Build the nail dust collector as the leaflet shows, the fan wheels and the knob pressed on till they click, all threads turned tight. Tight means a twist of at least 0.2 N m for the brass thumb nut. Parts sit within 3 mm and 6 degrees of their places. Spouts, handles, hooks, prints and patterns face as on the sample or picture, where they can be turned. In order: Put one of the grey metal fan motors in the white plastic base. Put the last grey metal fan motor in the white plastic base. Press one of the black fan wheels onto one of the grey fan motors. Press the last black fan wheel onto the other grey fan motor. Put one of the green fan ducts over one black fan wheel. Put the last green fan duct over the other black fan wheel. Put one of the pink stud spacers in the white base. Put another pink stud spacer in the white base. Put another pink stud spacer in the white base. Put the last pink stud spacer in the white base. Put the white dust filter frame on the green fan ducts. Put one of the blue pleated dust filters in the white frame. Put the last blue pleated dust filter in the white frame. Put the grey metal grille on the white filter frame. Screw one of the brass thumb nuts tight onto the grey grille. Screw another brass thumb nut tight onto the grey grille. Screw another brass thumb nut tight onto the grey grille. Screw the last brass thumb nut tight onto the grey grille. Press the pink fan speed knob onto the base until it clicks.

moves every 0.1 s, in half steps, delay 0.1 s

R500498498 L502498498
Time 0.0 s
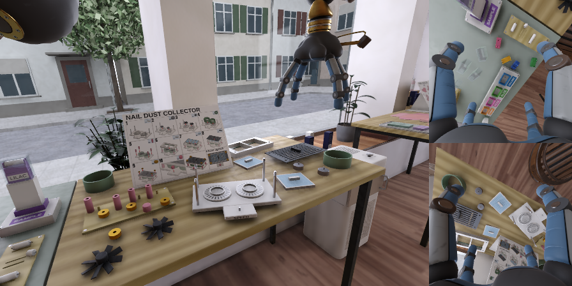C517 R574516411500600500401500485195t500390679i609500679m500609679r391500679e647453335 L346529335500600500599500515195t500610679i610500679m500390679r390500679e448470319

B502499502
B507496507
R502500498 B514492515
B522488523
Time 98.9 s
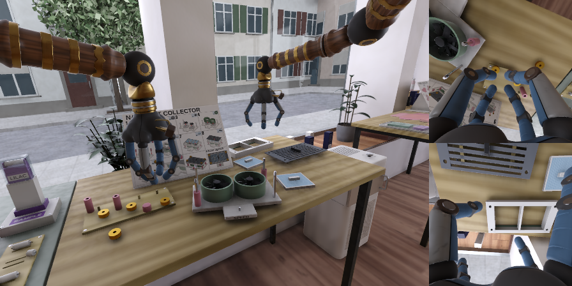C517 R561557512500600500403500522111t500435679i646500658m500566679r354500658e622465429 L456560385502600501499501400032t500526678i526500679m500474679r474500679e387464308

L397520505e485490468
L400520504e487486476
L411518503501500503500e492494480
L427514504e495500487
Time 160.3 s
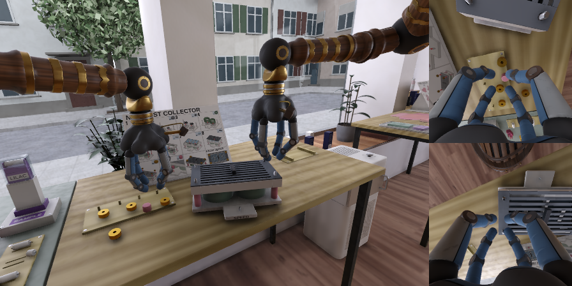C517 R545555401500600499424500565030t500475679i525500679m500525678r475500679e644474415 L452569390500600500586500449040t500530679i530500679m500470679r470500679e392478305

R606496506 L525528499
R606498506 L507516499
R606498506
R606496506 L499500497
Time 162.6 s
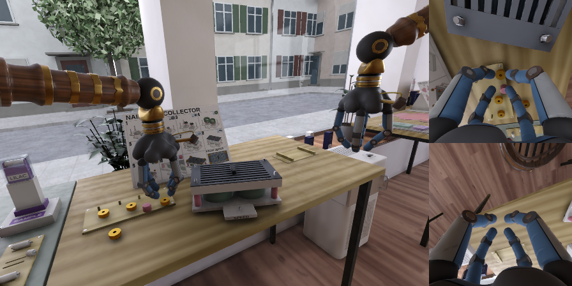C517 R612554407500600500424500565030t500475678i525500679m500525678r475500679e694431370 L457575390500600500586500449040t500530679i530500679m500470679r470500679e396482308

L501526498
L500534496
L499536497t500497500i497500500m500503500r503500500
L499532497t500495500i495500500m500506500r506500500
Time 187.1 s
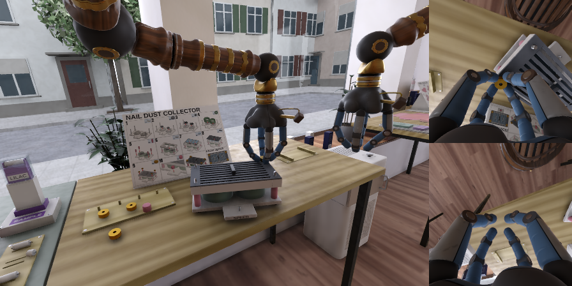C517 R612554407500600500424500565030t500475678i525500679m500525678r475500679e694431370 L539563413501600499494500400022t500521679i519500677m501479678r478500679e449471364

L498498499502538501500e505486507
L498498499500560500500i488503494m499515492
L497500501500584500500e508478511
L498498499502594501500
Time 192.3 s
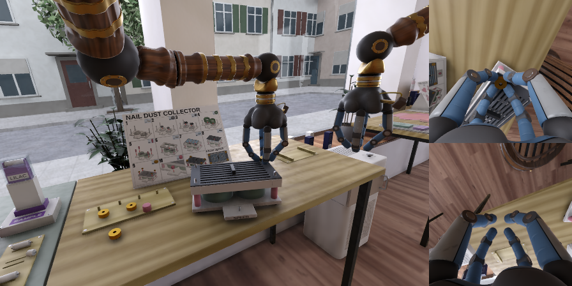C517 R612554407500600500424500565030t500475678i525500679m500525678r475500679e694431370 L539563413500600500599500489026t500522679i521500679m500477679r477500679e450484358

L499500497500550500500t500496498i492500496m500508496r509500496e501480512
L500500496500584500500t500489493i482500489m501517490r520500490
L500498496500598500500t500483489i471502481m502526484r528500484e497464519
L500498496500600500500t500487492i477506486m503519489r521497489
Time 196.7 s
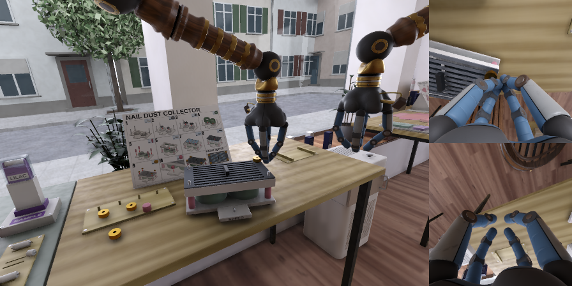C517 R612554407500600500424500565030t500475678i525500679m500525678r475500679e694431370 L539562413500600500537500593006t500511680i501496675m493485682r488501681e453449372

Lt500494497i501506500r509499495
Lm504510495
Lt500495497i501506500
L499498497500500500500
hold
Lm503509495r508498495
Li501505500
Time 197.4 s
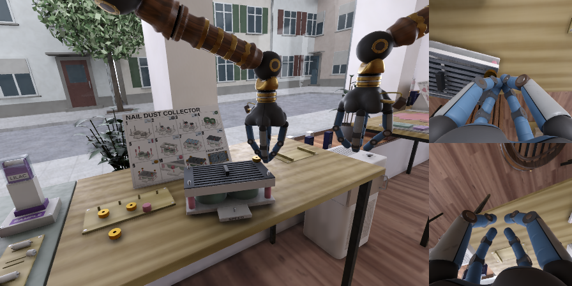C517 R612554407500600500424500565030t500475678i525500679m500525678r475500679e694431370 L540562413499600499538501593006t500512680i503498675m495486681r488501681e453449372

Lt500495497m502508496r507498496
L496502498500496500500t500501497i509505502m501501497r500498497
L496506500501492498500t500512499i521505504m501489499r488498499
Lt500518499i528504504m501481500r480498500
Li530503506m502484500r482499500
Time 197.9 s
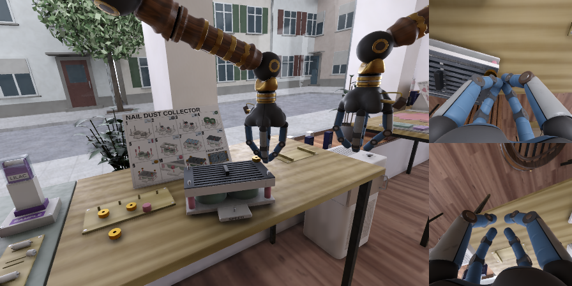C517 R612554407500600500424500565030t500475678i525500679m500525678r475500679e694431370 L540562412500600500534500594018t500519679i506500672m495482680r484500679e453449372

Li531502508m503490500r489500500
Lt500502500i530500510m503497499
Li531499511r499500500
Li532499512
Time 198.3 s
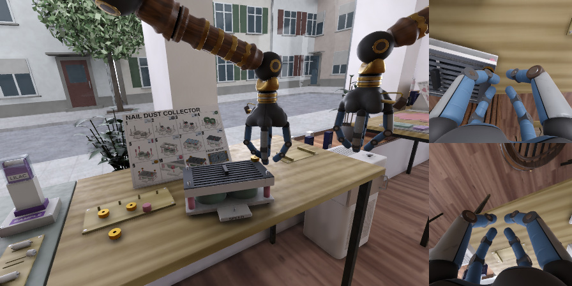C517 R612554407500600500424500565030t500475678i525500679m500525678r475500679e694431370 L541562412500600500534500594042t500531679i518502671m498469679r469500679e453450372

Li532498513m501500500
Li533497513r501500500
Lt500499500i534496513m501501500
Li534496512
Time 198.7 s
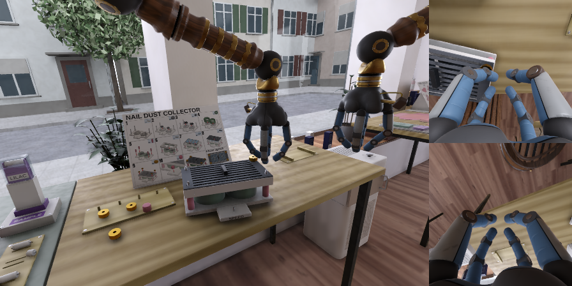C517 R612554407500600500424500565030t500475678i525500679m500525678r475500679e694431370 L541561413500600500535500594042t500531679i523502674m499469679r469500679e453449372

Li535495512
Li535494511
Li535493510
hold
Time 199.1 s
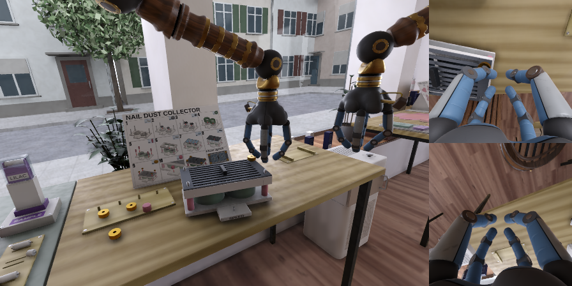C517 R612554407500600500424500565030t500475678i525500679m500525678r475500679e694431371 L541561413500600501535499594040t500530679i528503678m500470679r470500679e453449372

Li533492508
Li533492508
Li533491507
Li532491507
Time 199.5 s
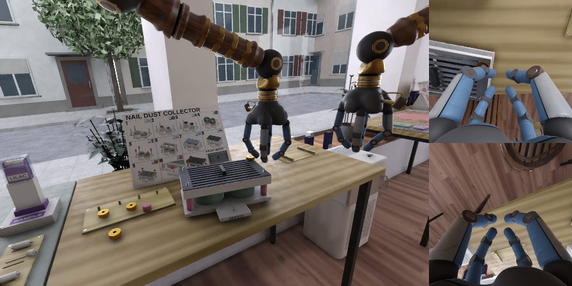C517 R612554407500600500424500565030t500475678i525500679m500525678r475500679e694431371 L540560413499600501535499594040t500530679i531502680m500470679r470500679e453448372

Li531490507
Li529490506
Li528490506
Li526490506
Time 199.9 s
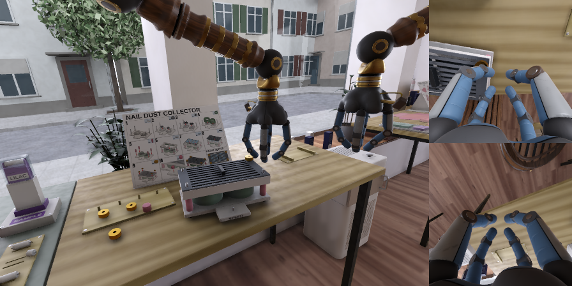C517 R612554407500600500424500565030t500475678i525500679m500525678r475500679e694431371 L540560413499600501535499594040t500530679i534501681m500470679r470500679e454448372

Li525490505
Li523490505
Li522490505
Li520491505
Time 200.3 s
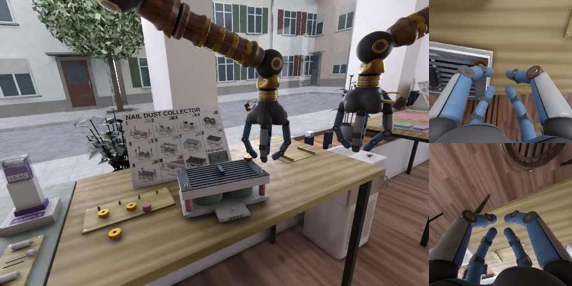C517 R612554407500600500424500565030t500475678i525500679m500525678r475500679e694431371 L540560413499600501535499594040t500530679i535500681m500470679r470500679e454448372

Li519491504
Li518492504
Li516493504
Li515495504
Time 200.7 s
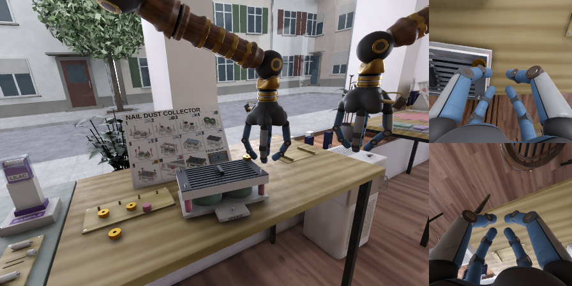C517 R612554407500600500424500565030t500475678i525500679m500525678r475500679e694431370 L540561413499600501535500594040t500530679i535497681m500470679r470500679e454449372

Li514496504
Li513496503
Li511497503
Li510498503
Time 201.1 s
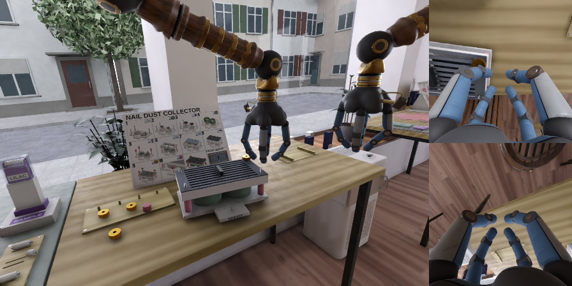C517 R612554407500600500424500565030t500475678i525500679m500525678r475500679e694431370 L540561413499600501535500594040t500530679i536497681m500470679r470500679e453449372

Li508498502
Li507499502
L496508494i506499502
L499504493i505500502
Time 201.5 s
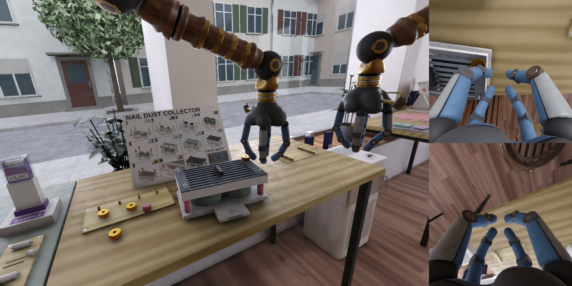C517 R612554407500600500424500565030t500475678i525500679m500525678r475500679e694431370 L539561413499600500535500594040t500530679i536497681m500470679r470500679e453449372

L501502494i504500501
L503498495i502500501
L505494494i500500499
L505490494i497500499
L504486496500500500500i493501498
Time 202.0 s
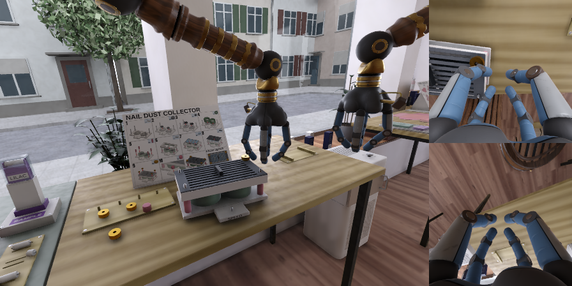C517 R612554407500600500424500565030t500475678i525500679m500525678r475500679e694431370 L540561412500600500534500594040t500530679i538498682m500470679r470500679e453449372

L504484497i494502498
L502482496i495501498
L499482497500492500500
L493484501500472500500e496490500
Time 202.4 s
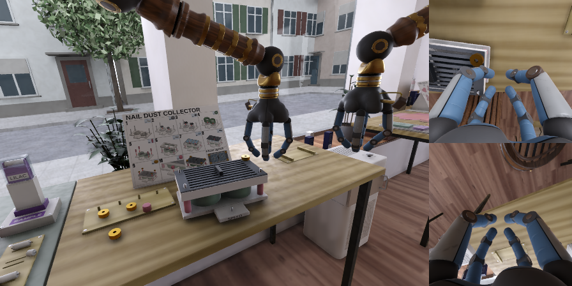C517 R612554407500600500424500565030t500475678i525500679m500525678r475500679e694431370 L541559412500600500534500594040t500530679i532500680m500470679r470500679e453448372

L486486502500452500500i499500500e492494498
L480492504500440500500e487500496
L479498503500434500500e487510494
L476500504500432500500e486510493
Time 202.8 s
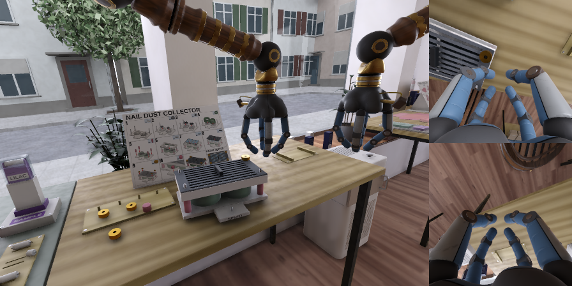C517 R612554407500600500424500565030t500475678i525500679m500525678r475500679e694431370 L539555413500600500503500600040t500530679i530500679m500470679r470500679e451446372

L475498505500432500500e486510493
L475500505500432500500e487512494
L478500505500432500500e487508494
L478500505500432500500e489508495
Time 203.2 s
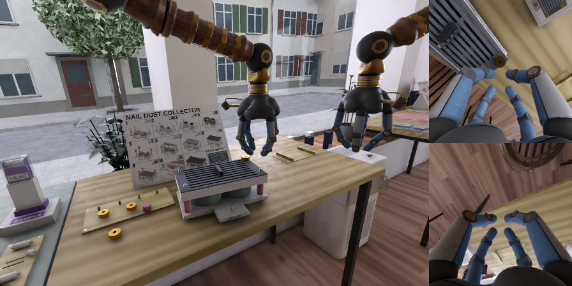C517 R612554407500600500424500565030t500475678i525500679m500525678r475500679e694431370 L533556415500600500453500588040t500530679i530500679m500470679r470500679e447448370

L478498505500432500500e489510495
L480498504502432501500e493510496
L483500503502432501500e492514494
L484500501500432500500e494512495
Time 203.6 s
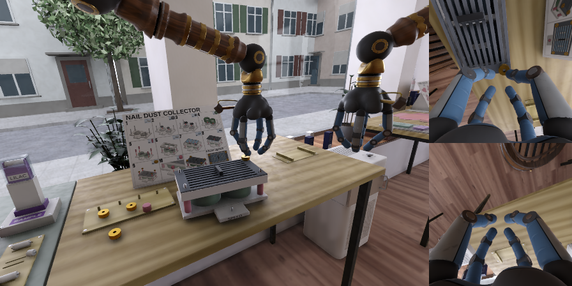C517 R612554407500600500424500565030t500475678i525500679m500525678r475500679e694431370 L529556416500600500419500558040t500530679i530500679m500470679r470500679e443449368

L486500502500432500500e494512495
L487498503500434500500e494514495
L488498501500434500500e496512496
L489498499500438500500e496510496
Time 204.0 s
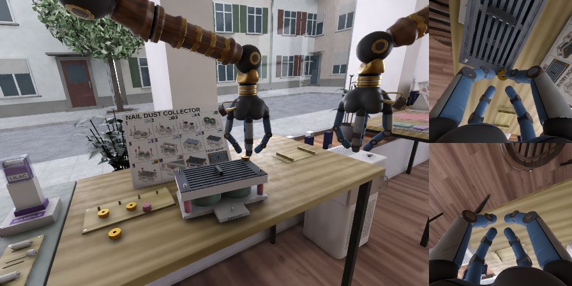C517 R612554407500600500424500565030t500475678i525500679m500525678r475500679e694431370 L526556417500600500400500504040t500530679i530500679m500470679r470500679e441452367

L492500498500450500500e497510496
L494500499500470500500e504504502
L496498500500488500500
hold
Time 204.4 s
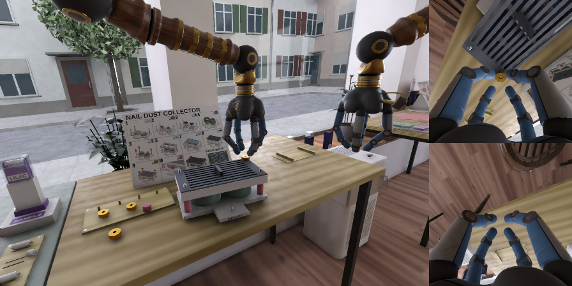C517 R612554407500600500424500565030t500475678i525500679m500525678r475500679e694431370 L524556418500600500406500467040t500530679i530500679m500470679r470500679e439453366

L499498497500500500500
hold
hold
L498514495
L498528495
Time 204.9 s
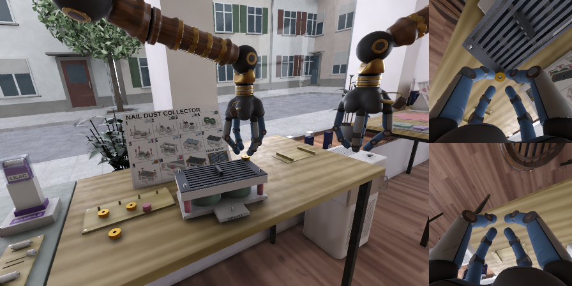C517 R612554407500600500424500565030t500475678i525500679m500525678r475500679e694431370 L524556418500600500406500466040t500530679i530500679m500470679r470500679e439453366

L500532496
L499524497502500501500
L500512496
hold
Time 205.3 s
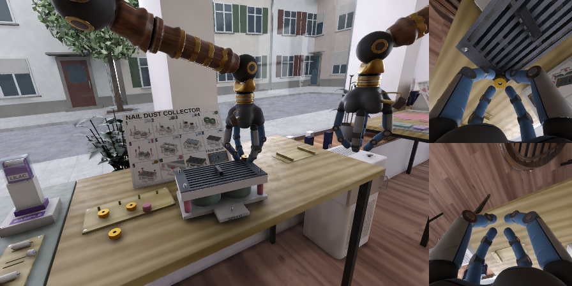C517 R612554407500600500424500565030t500475678i525500679m500525678r475500679e694431370 L524563418500600500406500466040t500530679i530500679m500470679r470500679e440457365

L499498497
Lt500497500i497500500m500504500r503500500
Lt500495500i495500500m500506500r505500500
Lt500495500i495500500m500506500r506500500
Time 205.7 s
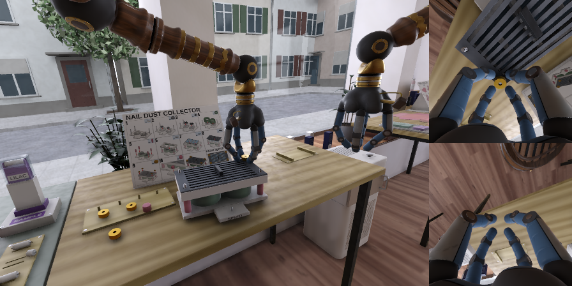C517 R612554407500600500424500565030t500475678i525500679m500525678r475500679e694431370 L524563418500600500406500466037t500528679i528500679m500472679r471500679e440457365

Lt500495500i495500500m500506500r506500500
Lt500495500i495500500m500506500r506500500
Lt500495500i495500500m500501499r506500500
Lt500499499i498500499m500504498r503500499
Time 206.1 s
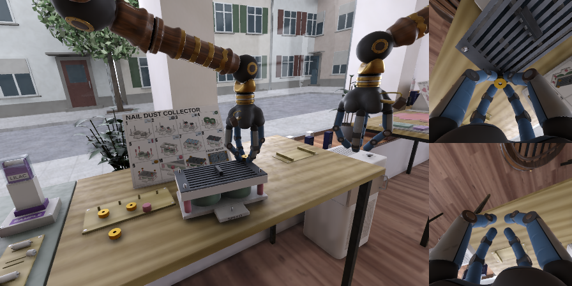C517 R612554407500600500424500565030t500475678i525500679m500525678r475500679e694431370 L524563418500600500406500466026t500523679i523500680m500477680r477500680e440457365

Lt500495497i492500496m500510495r508500495
Lt500491495i486500492m500517492r514501492
Lt500489494i483500491m500519490r517501490
hold
Lr516500491
hold
